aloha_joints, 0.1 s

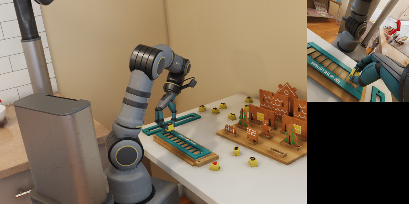R joints 41 20 53 104 -2 102 -134, 321 22 68, -11 -24 -97, -91 41 0, 17, tips 13 24 104, 17 53 105, 3 55 105. Torso joints 446. Base. Camera -669 -721 618, 73 59 -35, 59 -80 -12
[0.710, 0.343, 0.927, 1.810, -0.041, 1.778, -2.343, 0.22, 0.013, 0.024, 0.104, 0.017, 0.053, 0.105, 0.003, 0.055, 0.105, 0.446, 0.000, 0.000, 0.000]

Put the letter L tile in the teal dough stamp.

[0.705, 0.350, 0.928, 1.818, -0.049, 1.771, -2.347, 0.03, 0.013, 0.042, 0.098, 0.017, 0.040, 0.101, 0.003, 0.047, 0.102, 0.446, 0.000, 0.000, 0.000]
